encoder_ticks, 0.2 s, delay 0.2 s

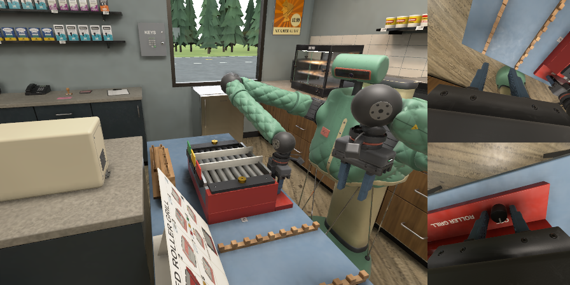R joints 109 11 -106 117 -83 72 104, 553 165 39, 7 0 -100, 3 100 0, 44. L joints 114 80 -86 113 105 -113 -130, 582 535 282, 0 0 -100, 24 -97 0, 42. Torso joints 488. Base. Camera 1038 898 613, -26 -88 -40, -96 28 0
3291,2176,842,3374,1108,2868,3229,44,3347,2964,1065,3338,3244,762,570,42,488,0,0,2048

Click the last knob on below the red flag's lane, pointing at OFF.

3304,2183,858,3375,1128,2881,3221,44,3346,2964,1065,3338,3243,762,570,42,488,0,0,2048
